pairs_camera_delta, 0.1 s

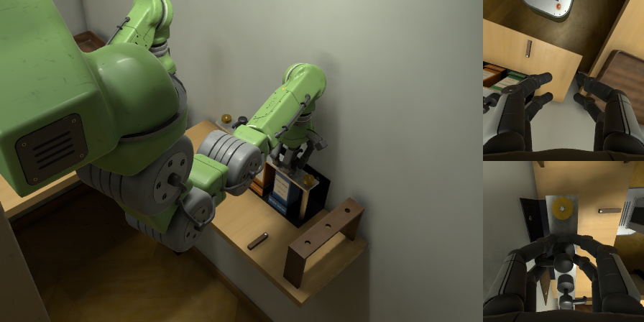R 124 7 1318, -5 70 71, -74 45 -50, 16, tips 19 -16 146, 18 16 147, -18 16 147, -18 -16 147. L -212 -157 1362, -4 70 71, -88 -37 31, 36, tips 19 26 146, 18 -25 147, -18 -25 147, -18 25 146. Base. Camera 1089, 5 -71 -71

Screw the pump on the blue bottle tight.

R: position x=+0 y=+0 z=+0 grip=-6 thumb thumb_x=+0 thumb_y=+5 thumb_z=-1 index index_x=+0 index_y=-8 index_z=-3 middle middle_x=+0 middle_y=-7 middle_z=-3 ring ring_x=+0 ring_y=+7 ring_z=-3 | L: position x=+0 y=+0 z=+0 grip=+1 thumb thumb_x=+0 thumb_y=+1 thumb_z=+0 index index_x=+0 index_y=-1 index_z=+1 middle middle_x=+0 middle_y=+0 middle_z=+0 ring ring_x=+0 ring_y=+0 ring_z=+1 | base forward=+0 left=+0 turn_left=+0.0
